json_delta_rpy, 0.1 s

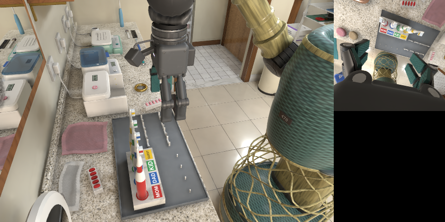R 692 75 1120, 2 -1 -100, -8 -100 1, 100. Camera 826 460 1428, -25 -73 -63, -95 32 1

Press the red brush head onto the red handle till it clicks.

{"arm": {"position": {"x": -3.6, "y": -1.8, "z": 0.5}, "grip": 1.00}}
